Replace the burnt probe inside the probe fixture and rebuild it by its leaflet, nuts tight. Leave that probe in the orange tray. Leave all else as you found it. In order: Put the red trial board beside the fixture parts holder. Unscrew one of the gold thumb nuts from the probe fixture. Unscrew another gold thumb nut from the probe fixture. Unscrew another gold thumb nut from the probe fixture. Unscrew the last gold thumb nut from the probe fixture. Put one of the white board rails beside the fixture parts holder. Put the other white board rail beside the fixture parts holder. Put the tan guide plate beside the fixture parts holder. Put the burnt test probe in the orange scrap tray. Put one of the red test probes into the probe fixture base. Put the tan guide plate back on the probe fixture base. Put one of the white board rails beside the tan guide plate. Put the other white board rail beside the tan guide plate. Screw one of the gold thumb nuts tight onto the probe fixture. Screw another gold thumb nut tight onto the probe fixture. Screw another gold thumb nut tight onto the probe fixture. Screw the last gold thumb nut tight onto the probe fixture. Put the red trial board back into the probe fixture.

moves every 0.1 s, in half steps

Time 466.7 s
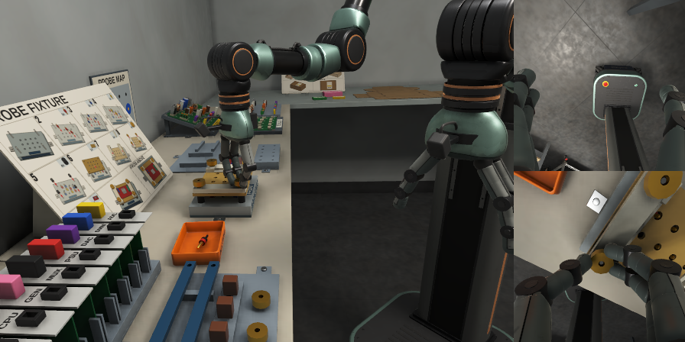C520 R487564421500600500456500590014t500484645i512513645m488517646e550505471 L561556355500600500440500580126t500575645i512426647m488426647e624512402

R504496503500524500500
hold
Rt500519491i500490496
R504496503500502500500m500483493
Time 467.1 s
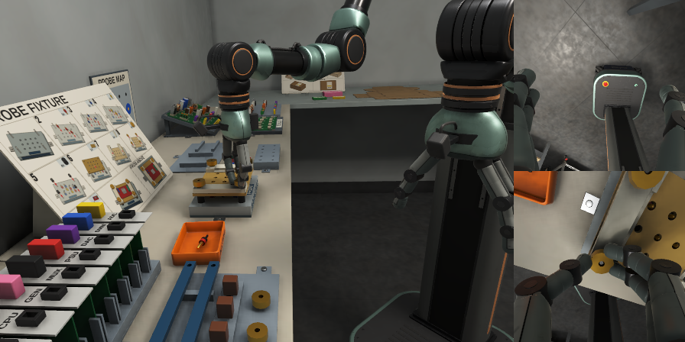C520 R487564421500600500466500594014t500484645i512513645m488517647e550505471 L561556355500600500440500580126t500575645i512426647m488426647e624512402

R504496503500526500500t500518491
R504498503500556500500
R504498503500550500500
R504496503500524500500
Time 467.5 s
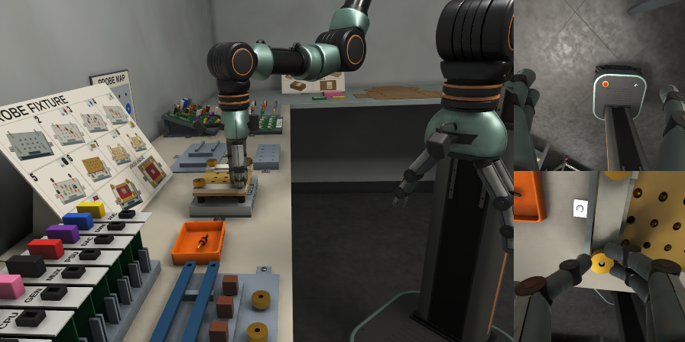C520 R487564421499600500492500600014t500484645i512513645m488517647e550505472 L561556355500600500440500580126t500575645i512426647m488426647e624512402

Rt500520491i500489496m500481492
Rt500521490
Rt500518492i500491496m500483493
Rt500508497i500496498m500493497
Rt500499500i500501500m500501500
R506498503t500498500i500502500m500502500
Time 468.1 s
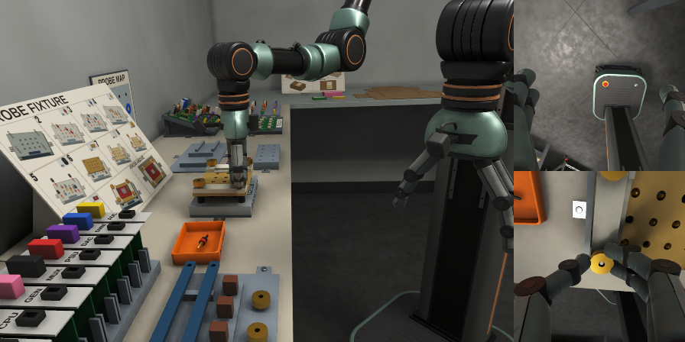C520 R487564421499600500495500600017t500482645i512513646m488519647e550505472 L561556355500600500440500580126t500575645i512426647m488426647e624512402

R506496503t500497500i500503500m500503500
R506486503t500497500i500504500m500504500
R506472503t500491500i500512500m500508500
R503460522500488500500t500490500i500513500
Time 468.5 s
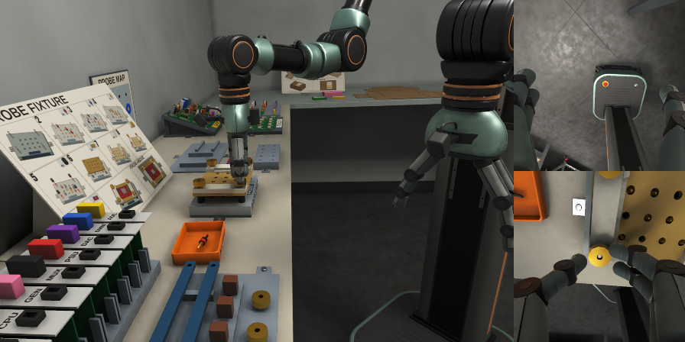C520 R488560422500600500494500600029t500476645i512520646m488524647e550505472 L561556355500600500440500580126t500575645i512426647m488426647e624512402

R498456551500474500500t500494500i500510501
R496472583500460498500i500504501
R493494606500452498500
R492508614500446500500
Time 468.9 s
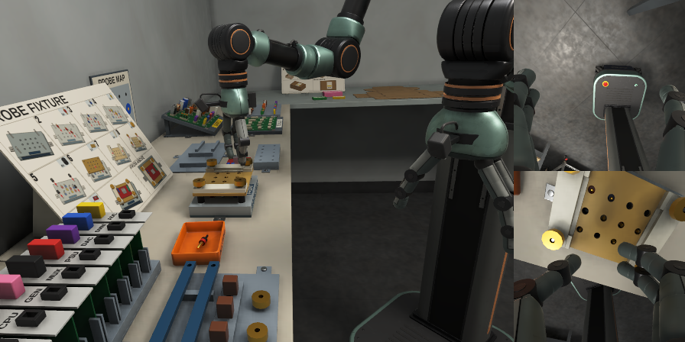C520 R487556437500600500469500595038t500472645i512527647m488527647e550509484 L561556355500600500440500580126t500575645i512426647m488426647e624512402

R493510616500444500500
R494510612500446500500
R494510614502444500500
R496510613502444500500
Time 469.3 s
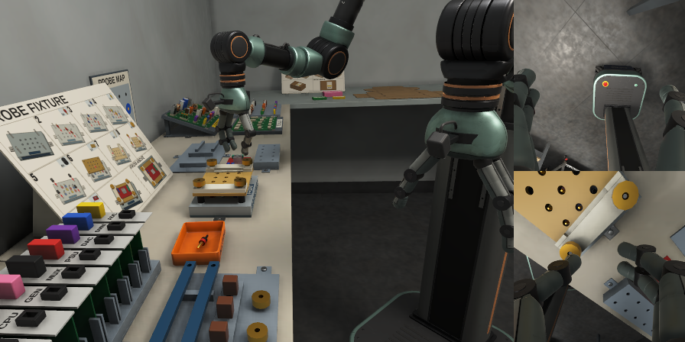C520 R485559462500600500433500575038t500472645i512527647m488527647e549511508 L561556355500600500440500580126t500575645i512426647m488426647e624512402

R494510612500446500500
R494510614500446500500
R494510612500446500500
R496512609500446500500
